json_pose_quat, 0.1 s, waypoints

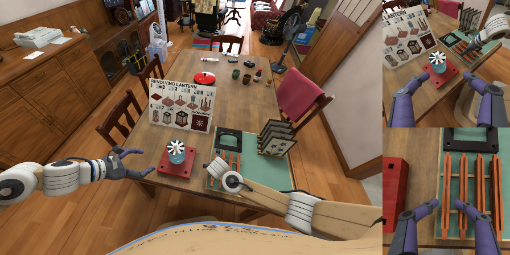R 381 -179 781, 39 -16 -91, -37 -93 0, 31, tips 0 -24 146, 0 23 146. L 359 117 1009, 40 -68 -62, -86 -51 0, 67, tips 0 42 146, 0 -42 147. Base. Head -9 51. Camera 90 -11 1506, 62 -10 -78, -16 -99 0
{"right": {"position": [0.381, -0.179, 0.781], "rotation": [0.040, 0.959, -0.185, 0.210], "gripper": 0.031, "thumb": [0.000, -0.024, 0.146], "index": [0.000, 0.023, 0.146]}, "left": {"position": [0.359, 0.117, 1.009], "rotation": [0.217, 0.781, -0.447, 0.379], "gripper": 0.067, "thumb": [0.000, 0.042, 0.146], "index": [0.000, -0.042, 0.147]}, "base": [0.000, 0.000, 0.000], "head": [-0.158, 0.891]}

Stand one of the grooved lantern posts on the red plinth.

{"right": {"position": [0.386, -0.180, 0.766], "rotation": [0.040, 0.959, -0.184, 0.212], "gripper": 0.022, "thumb": [0.000, -0.019, 0.146], "index": [0.000, 0.019, 0.146]}, "left": {"position": [0.358, 0.117, 1.010], "gripper": 0.068}, "head": [-0.172, 0.901]}
